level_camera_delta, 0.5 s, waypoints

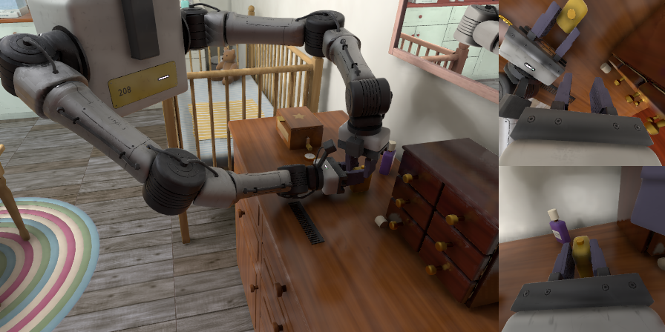R 278 497 745, 98 0 19, 19 0 -98, 28. L 256 427 665, 12 99 7, 73 -4 -68, 32. Base. Camera 557, 0 54 84, 100 0 0

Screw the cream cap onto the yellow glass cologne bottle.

R499501500500500500494 L520557437525559464501 B500500500
